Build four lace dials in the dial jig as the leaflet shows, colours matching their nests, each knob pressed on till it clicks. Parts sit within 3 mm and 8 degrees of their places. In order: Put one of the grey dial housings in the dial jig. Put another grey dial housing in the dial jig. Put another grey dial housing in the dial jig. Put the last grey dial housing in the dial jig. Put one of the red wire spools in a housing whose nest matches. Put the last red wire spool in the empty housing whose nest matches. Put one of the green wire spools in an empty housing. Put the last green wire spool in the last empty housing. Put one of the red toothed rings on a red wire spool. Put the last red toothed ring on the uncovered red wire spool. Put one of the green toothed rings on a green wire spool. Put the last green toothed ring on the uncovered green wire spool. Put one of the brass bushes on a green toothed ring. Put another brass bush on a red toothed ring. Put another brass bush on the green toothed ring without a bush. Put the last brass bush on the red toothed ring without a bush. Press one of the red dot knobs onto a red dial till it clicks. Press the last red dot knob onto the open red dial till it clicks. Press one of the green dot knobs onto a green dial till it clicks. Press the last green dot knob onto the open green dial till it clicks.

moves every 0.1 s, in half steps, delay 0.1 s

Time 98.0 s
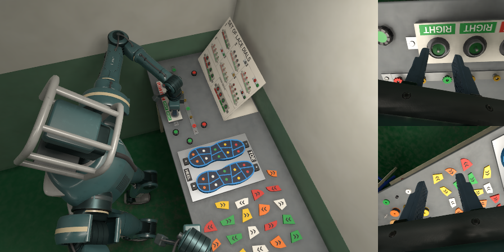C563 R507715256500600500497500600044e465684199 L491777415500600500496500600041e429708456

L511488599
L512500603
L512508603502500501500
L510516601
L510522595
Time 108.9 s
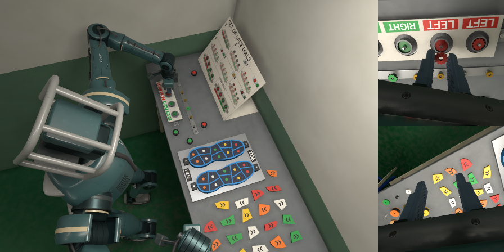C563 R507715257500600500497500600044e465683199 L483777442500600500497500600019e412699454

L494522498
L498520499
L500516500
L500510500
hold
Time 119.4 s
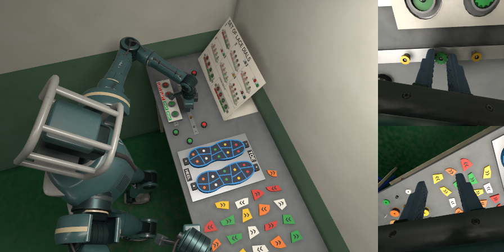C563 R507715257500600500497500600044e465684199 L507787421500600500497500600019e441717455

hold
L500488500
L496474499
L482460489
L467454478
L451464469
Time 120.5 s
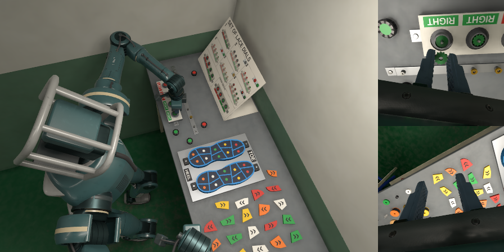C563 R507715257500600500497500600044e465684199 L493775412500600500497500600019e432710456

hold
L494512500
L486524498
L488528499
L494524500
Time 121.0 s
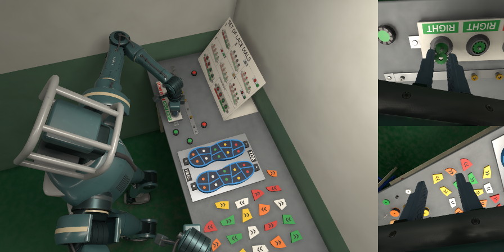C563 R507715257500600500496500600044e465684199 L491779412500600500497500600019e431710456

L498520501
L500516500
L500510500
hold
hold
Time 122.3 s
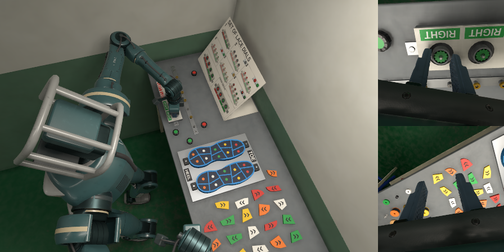C563 R507715257500600500497500600044e465684199 L490783412500600500497500600029e432711456

L503466505500500500515
L518464530
L537474561499500502500
L546492578
L549508581
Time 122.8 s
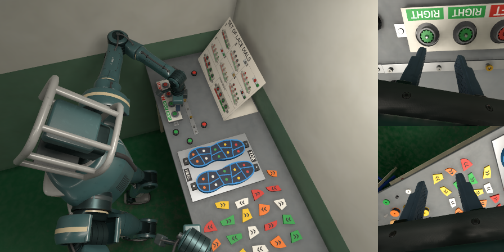C563 R507715257500600500497500600044e465684199 L496776421500600500497500600044e430709456

L538512563
L524508540
L511504520
L505502506
hold
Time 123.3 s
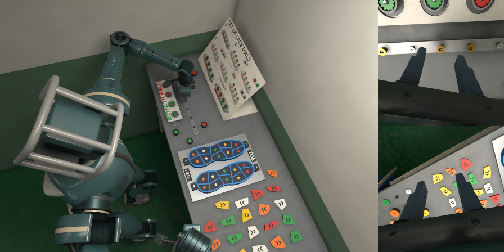C563 R507715257500600500497500600044e465684199 L503778434500600500497500600044e432710456

hold
L500514500500500500480
L499530502
L499534502
L500528500
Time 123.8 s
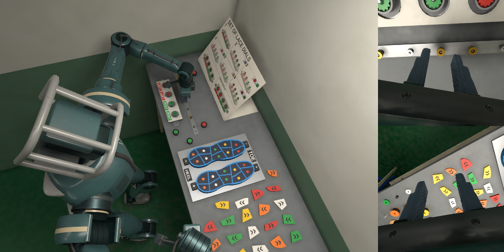C563 R507715257500600500497500600044e465684199 L503782434500600500497500600029e433711456

L500522500
L500516500
L500508500
hold
hold
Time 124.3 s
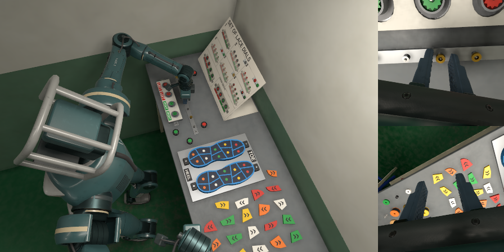C563 R507715257500600500497500600044e465684199 L503787434500600500497500600024e434712456

L500500500500498500485
hold
hold
hold
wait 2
L502486501
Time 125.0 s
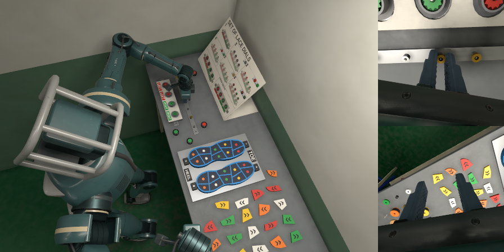C563 R507715257500600500497500600044e465684199 L503787434500600500496500600013e434712456

L499472498
L480460490
L459454484
L442464477
L433478472500500500500e446470499
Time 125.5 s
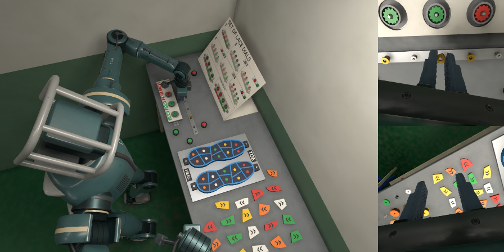C563 R507715257500600500497500600044e465684199 L497778431500600500496500600013e429708456

L446490478e457480498
L467494486
L485498494
hold
hold
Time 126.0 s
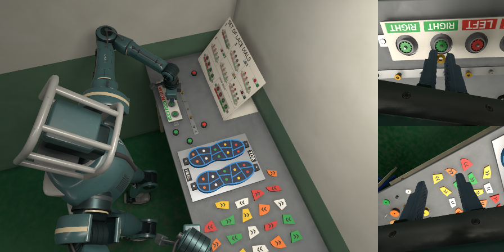C563 R507715257500600500497500600044e465683199 L487775427500600500496500600013e420703456

L498514501
L494526500
L494526498
L498522499
L498520499
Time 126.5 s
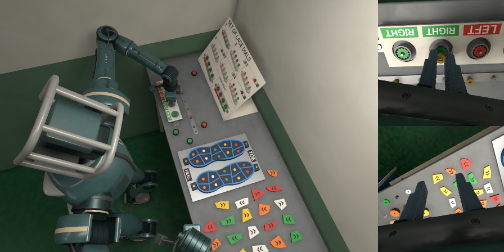C563 R507715257500600500497500600044e465683199 L486780427500600500496500600013e420703456

L500516500
L500510500
hold
hold
hold
L500500500500500500510
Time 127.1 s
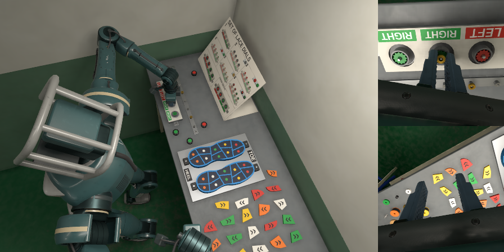C563 R507715257500600500497500600044e465683199 L486783427500600500496500600013e421704456

hold
hold
hold
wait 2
L500484500
L500468506500500500521
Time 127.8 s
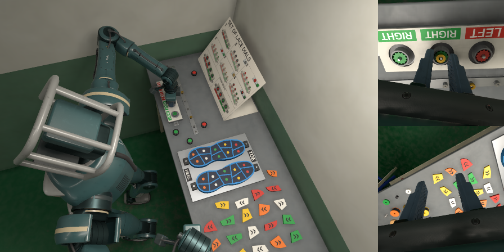C563 R507715257500600500497500600044e465683199 L486783427500600500496500600023e421704456

L504458530
L509456557
L509470582
L512488595
L513500600
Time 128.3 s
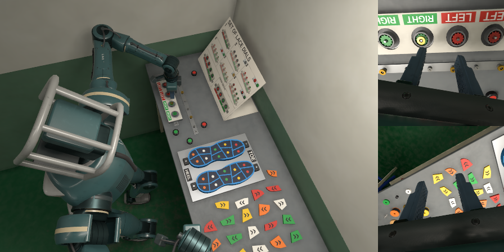C563 R507715257500600500496500600044e465683199 L487773439500600500496500600044e416700455

L515508600
L514516596
L512522589500500500500
L510520567
L507516542
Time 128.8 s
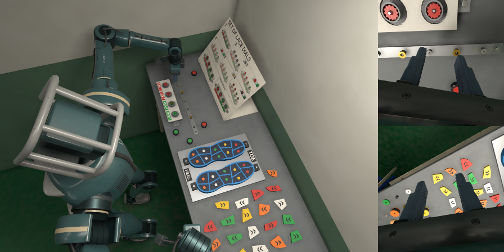C563 R507715257500600500497500600044e465684199 L491776465500600500496500600044e419702456

L503508520
hold
L500500500
hold
L500502500500500500480
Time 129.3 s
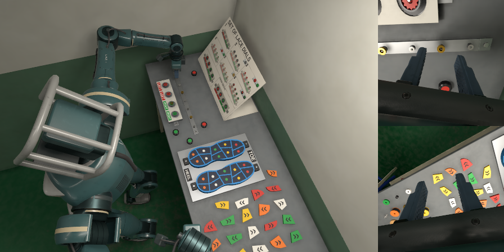C563 R507715257500600500497500600044e465683199 L492778471500600500496500600044e421703456

L500514500
L500528500
L501532502
L501528502
L500522500
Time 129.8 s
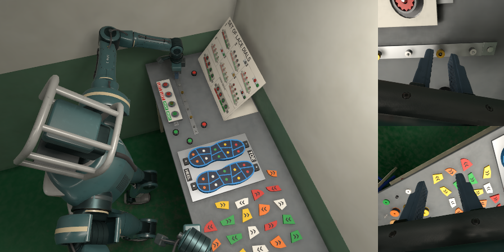C563 R507715257500600500496500600044e465683199 L492784472500600500496500600024e422704456

L501516498
L500508500
L500502500
hold
L500500500500500500486
hold
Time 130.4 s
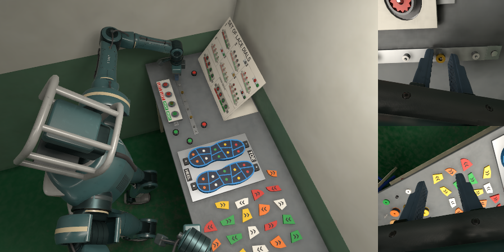C563 R507715257500600500496500600044e465683199 L492787471500600500496500600024e423705456

hold
hold
hold
hold
L500486500
L497470497
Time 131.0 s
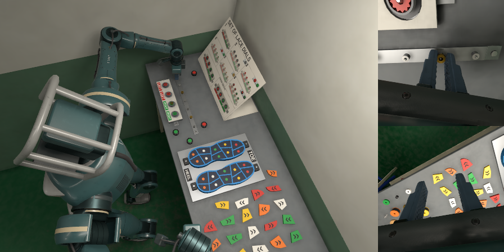C563 R507715257500600500497500600044e465683199 L492786471500600500496500600013e423705456

L483458480e470488497
L466456461
L451466448
L444480442
L456490452
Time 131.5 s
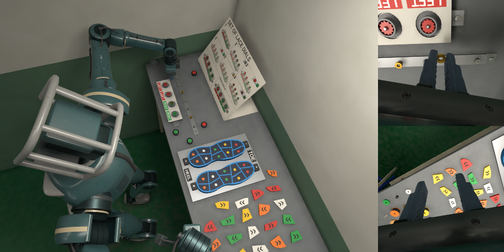C563 R507715257500600500497500600044e465683199 L483776462500600500496500600013e413700455

L473494471
L487498486
hold
L500500500
hold
L499502502
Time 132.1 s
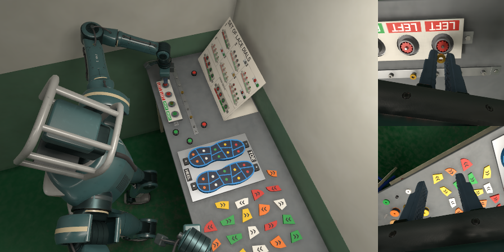C563 R507715257500600500496500600044e465683199 L478775456500600500496500600013e407696453

L497514503
L493524502
L494526500
L496522501
L498520501
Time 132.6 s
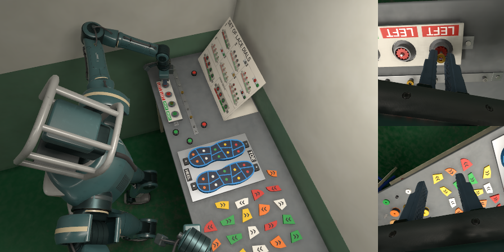C563 R507715257500600500497500600044e465683199 L477780457500600500496500600013e407696453

L500516500
L502510501
hold
L500500500
hold
L500500500500500500510
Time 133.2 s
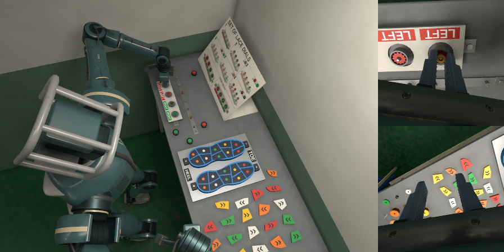C563 R507715257500600500497500600044e465684199 L477783457500600500496500600013e409696453

hold
hold
hold
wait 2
L500482500
L503464497500500500521
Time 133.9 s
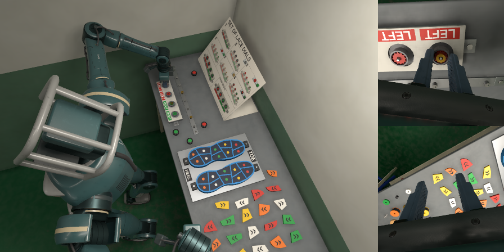C563 R507715257500600500497500600044e465683199 L477783457500600500496500600023e409696453

L518458474
L537460446
L552472428
L559488419502500501500
L562496416
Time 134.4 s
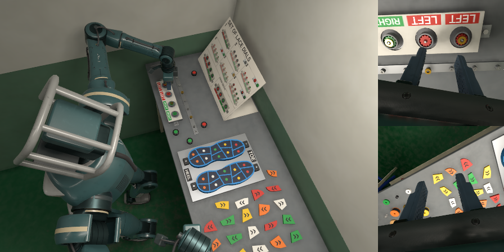C563 R507715257500600500497500600044e465683199 L484773447500600500496500600044e412698454

L563498414
L560502415
L561508413
L559516417
L558522423e588540484
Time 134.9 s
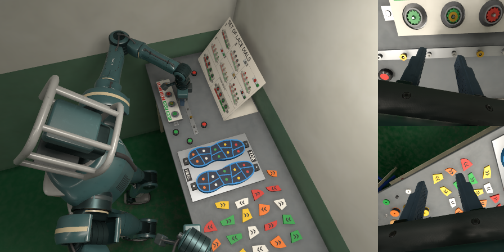C563 R507715257500600500496500600044e465683199 L501773423499600500496500600044e434711456

L541520443e565526484
L528514462501500498500e541518487
L511508482e516510494
Le502504499
L500500500
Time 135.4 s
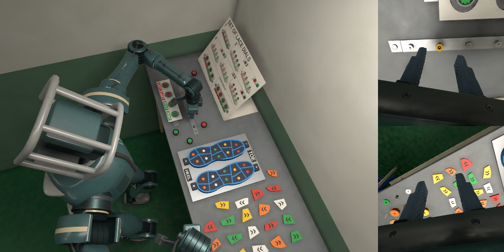C563 R507715257500600500496500600044e465684199 L511778409500600501496499600044e450719452

hold
L500502500500500500480
L498516499498500499500
L497528497
L499532498
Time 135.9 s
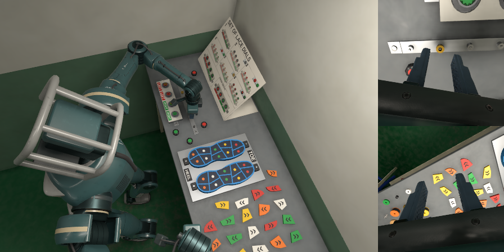C563 R507715257500600500497500600044e465684199 L511780409500600500496500600029e450719453

L501530498
L500524500
L500516500
L499508502
hold
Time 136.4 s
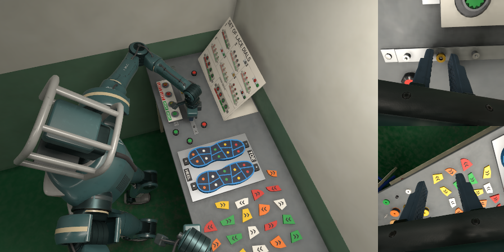C563 R507715257500600500497500600044e465684199 L511787409500600500496500600024e450721452

L500500500
L500500500500500500486
hold
hold
hold
hold
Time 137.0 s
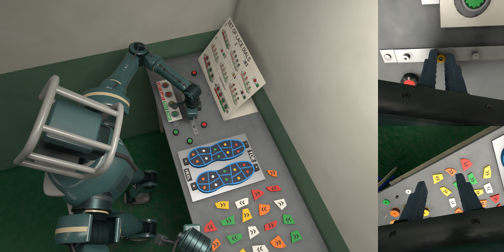C563 R507715257500600500497500600044e465684199 L511787409500600500496500600013e450721452

hold
L500486500500500500497
L496472499500500500497
L476460503500500500497
L454454509500500500506
L433464514
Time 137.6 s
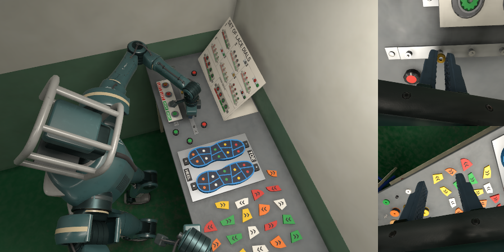C563 R507715257500600500497500600044e465684199 L509781409500600500496500600013e448719453

L425478516
L440490512
L462496508
L482498503
hold
